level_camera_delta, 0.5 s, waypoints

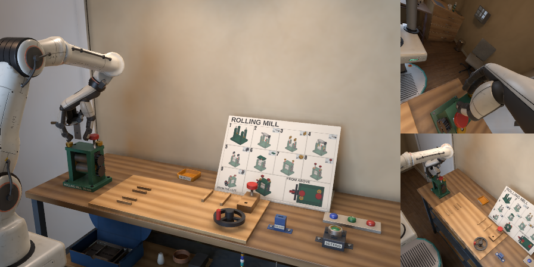R -459 397 1338, 0 100 0, -100 0 -10, 40, tips 30 38 176, 34 99 178, 8 99 178, -14 57 94, -30 55 84. Base. Camera 609, 0 28 96, 100 0 0

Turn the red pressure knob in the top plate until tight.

R539501525501499500506t486493501i500500500m500500500r500500500l500500500 B500500500
